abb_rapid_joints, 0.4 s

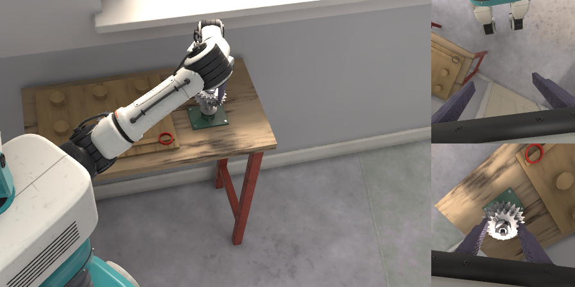R joints 40 128 -84 85 -58 54 -147, 96 -747 137, 2 -12 -99, 99 13 0, 66. L joints 141 3 -106 79 -38 91 -111, 371 -37 394, 0 0 -100, 0 100 0, 128. Torso joints 331. Camera -546 211 1403, 32 -51 -80, -79 -61 7
T_ROB_R: MoveAbsJ [39.9,128.2,-84.4,85.0,-57.6,54.3,-146.9], vmax, fine, tool0;
T_ROB_R: g_MoveTo 65.6;
T_ROB_L: MoveAbsJ [140.8,3.0,-106.0,79.0,-38.2,90.8,-111.2], vmax, fine, tool0;
T_ROB_L: g_MoveTo 128.0;
Set_torso [331.4];

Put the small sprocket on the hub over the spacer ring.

T_ROB_R: MoveAbsJ [39.9,128.1,-84.5,85.1,-57.7,54.2,-146.9], vmax, fine, tool0;
T_ROB_R: g_MoveTo 76.6;
